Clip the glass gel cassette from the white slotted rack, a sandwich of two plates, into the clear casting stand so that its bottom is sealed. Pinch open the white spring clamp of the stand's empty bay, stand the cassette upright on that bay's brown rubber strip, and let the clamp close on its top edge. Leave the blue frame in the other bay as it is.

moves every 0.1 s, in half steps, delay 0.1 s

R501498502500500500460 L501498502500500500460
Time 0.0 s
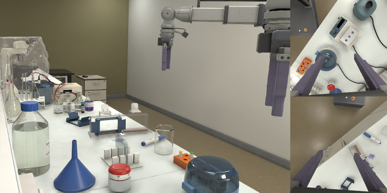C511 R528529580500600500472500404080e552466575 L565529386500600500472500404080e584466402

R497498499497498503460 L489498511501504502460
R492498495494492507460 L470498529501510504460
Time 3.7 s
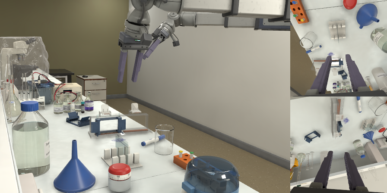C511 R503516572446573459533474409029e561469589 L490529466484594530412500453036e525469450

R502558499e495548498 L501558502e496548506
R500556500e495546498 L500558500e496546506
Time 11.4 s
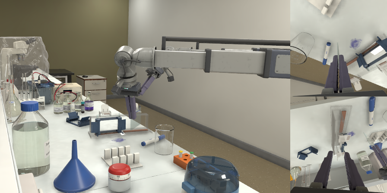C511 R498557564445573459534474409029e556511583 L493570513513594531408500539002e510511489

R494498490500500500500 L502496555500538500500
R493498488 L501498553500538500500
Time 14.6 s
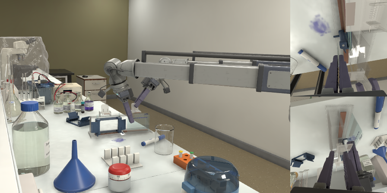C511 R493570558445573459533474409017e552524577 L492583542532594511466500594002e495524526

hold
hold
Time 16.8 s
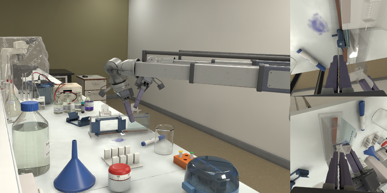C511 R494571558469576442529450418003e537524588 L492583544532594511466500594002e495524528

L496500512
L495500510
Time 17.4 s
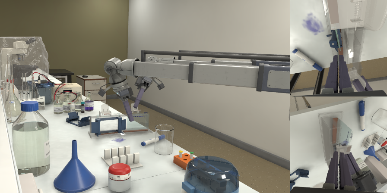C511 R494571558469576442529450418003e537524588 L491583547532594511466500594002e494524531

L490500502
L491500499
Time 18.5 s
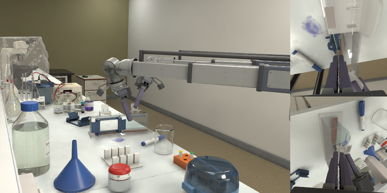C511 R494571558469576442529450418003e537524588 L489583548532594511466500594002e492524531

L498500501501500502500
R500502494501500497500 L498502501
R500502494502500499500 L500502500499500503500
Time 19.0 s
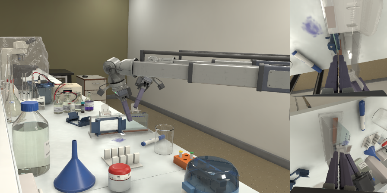C511 R494571558468576443529451418003e537524587 L489583548531595511466500594002e493524531

R500500494511506517500
R500500494513506518500
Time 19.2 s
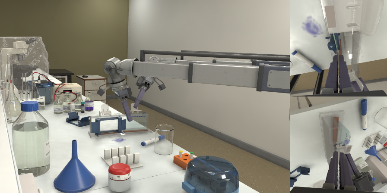C511 R494571558463576446530455416003e539524586 L489583548531595511466500594002e493524531

R500500494515504518500
R500500494515504516500
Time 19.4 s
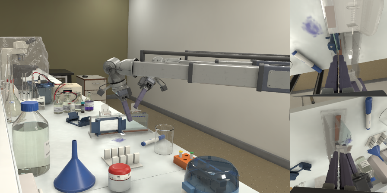C511 R493571558457576451531461413003e544524583 L489583548531595511466500594002e493524531

R500500496515504516525
R499498498508502510500
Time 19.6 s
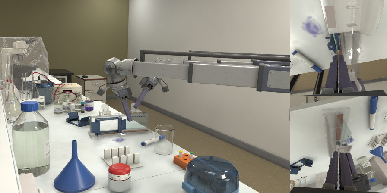C511 R493571558453576455532467411003e547524580 L489583548531595511466500594002e493524531

R499496498502500506500 L498500501499500503500
L500500500
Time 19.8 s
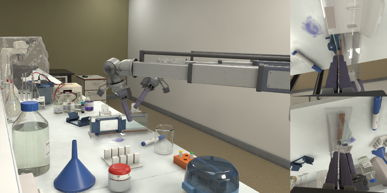C511 R494571558449575458532471410004e550524578 L489583548531594511466500594002e493524531

R499494498 L500500500499500503510
L500498500499500503508
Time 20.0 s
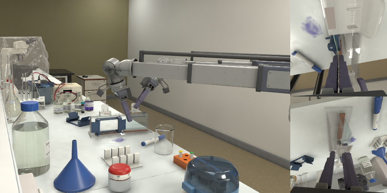C511 R493571557448575458532472410022e550524578 L489583548532594511466500594002e493524531

hold
hold
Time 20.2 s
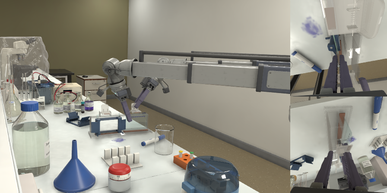C511 R493571557448574458533472410028e550524578 L489583548532594511466500594009e493524531

hold
hold
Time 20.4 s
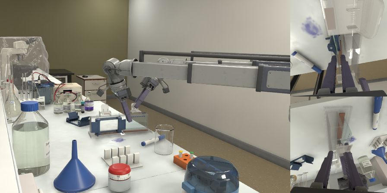C511 R493571558448574458533472410028e550524578 L489583548531594511466500594010e493524532

L502498499501500502500
hold
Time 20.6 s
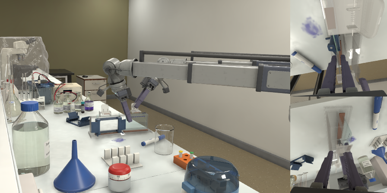C511 R493571558448574458532472410028e550524578 L489583548531595511466500594010e493524532

hold
hold
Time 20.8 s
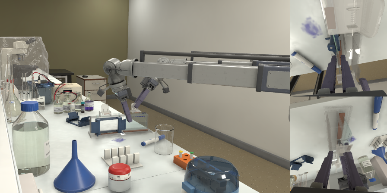C511 R493571558448574458532471410028e550524578 L489583548530595511466500594010e494524531

hold
L504496499
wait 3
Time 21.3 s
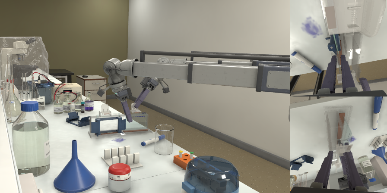C511 R493571558448574458532472410028e550524578 L489583548530595511466500594010e494524531

R502492499 L502494499
R502482499e502486499 L502482499e501486502
R502466499e502470499 L503466501e501470502
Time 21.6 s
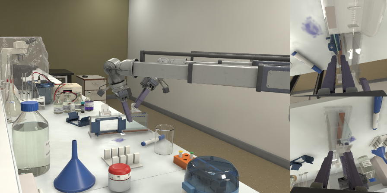C511 R493571558448574458532471410028e550524578 L489583548530595511466500594010e494524531

R502452499e503458501 L503452501e498458501
R502440499e505452502 L502440499e495452498
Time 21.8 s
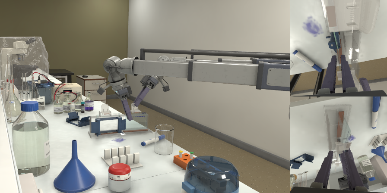C511 R493568558448574458532472410028e550521578 L489580548530595511466500594010e494521531

R502436499e508452503 L502436499e492452497
R502438499e505454502 L502438499e495454498
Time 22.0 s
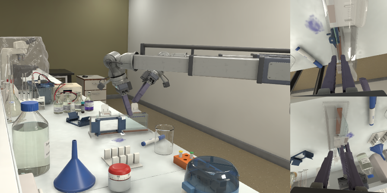C511 R493562558448574457533471410028e550516578 L489575548531594511466500594010e494516531

R502442499e503454501 L502440499e497454499
R502444499e502454499 L502440499e497454499
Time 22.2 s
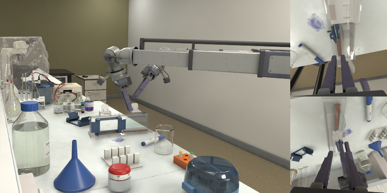C511 R493557557447573457533471410028e551511579 L489570548532594512466500594010e493511531

R502446499e502454499 L502442499e500454500
R502446499e500454500 L502444499e500454500
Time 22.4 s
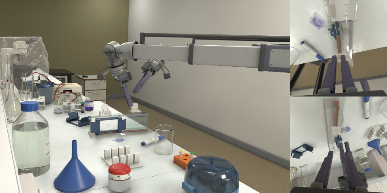C511 R493552558447573457533471410028e551506579 L489565548532594512466500594010e493506531

R502454499e497454497 L502450499e505454502
R502466499e497464497 L502464499e505464502
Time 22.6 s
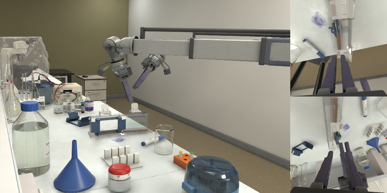C511 R493547558447573457533471410028e551501578 L489560548531594512466500594010e493501531

hold
hold
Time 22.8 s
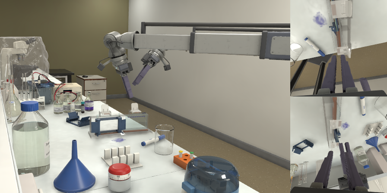C511 R493543558448574458533472410028e550496578 L489556548530595511466500594010e494496531

hold
hold
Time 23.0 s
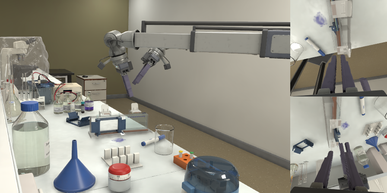C511 R493543558448574458532472410028e550496578 L489556548530595511466500594010e494496531

hold
hold
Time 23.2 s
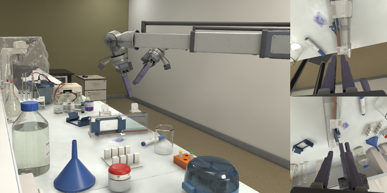C511 R493543558448574458533472410028e550496578 L489556548530595511466500594010e494496531

hold
hold
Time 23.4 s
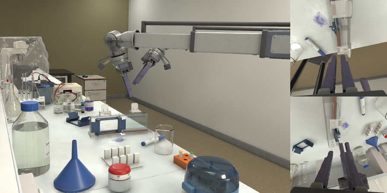C511 R493543558448574458533472410028e550496578 L489556548530595511466500594010e494496531

hold
hold
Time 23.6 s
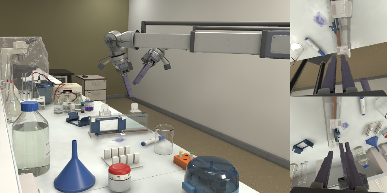C511 R493543558448574458532471410028e550496578 L489556548530595511466500594010e494496531

hold
hold
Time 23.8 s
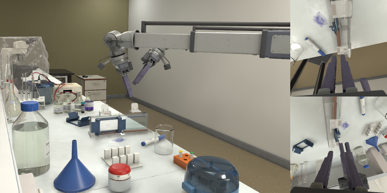C511 R493543558448574458532471410028e550496578 L489556548530595511466500594010e494496531

done
